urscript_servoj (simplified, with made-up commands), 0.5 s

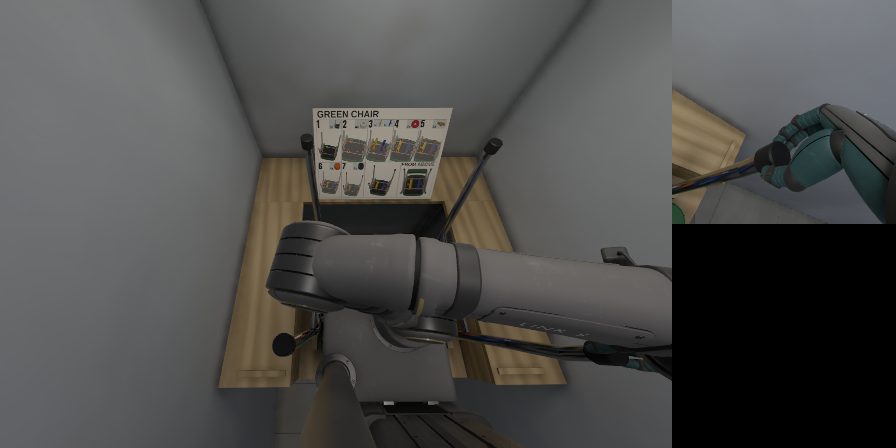R joints 97 -52 -6 132 -9 62 2, -6 -215 487, -5 1 -100, -25 -97 0, 24, tips 13 21 104, 20 57 105, 6 57 105. Torso joints 502. Base. Head 0 62. Camera 7 159 835, 47 0 -88, 0 -100 0
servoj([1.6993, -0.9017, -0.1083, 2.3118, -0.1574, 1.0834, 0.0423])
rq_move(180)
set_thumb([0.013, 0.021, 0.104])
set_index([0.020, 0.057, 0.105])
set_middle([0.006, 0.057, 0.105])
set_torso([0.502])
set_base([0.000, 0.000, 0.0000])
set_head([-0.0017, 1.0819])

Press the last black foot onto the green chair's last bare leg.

servoj([1.6999, -0.9128, -0.1122, 2.3523, -0.1613, 1.0533, 0.0448])
rq_move(227)
set_thumb([0.014, 0.035, 0.100])
set_index([0.019, 0.051, 0.104])
set_middle([0.005, 0.049, 0.103])
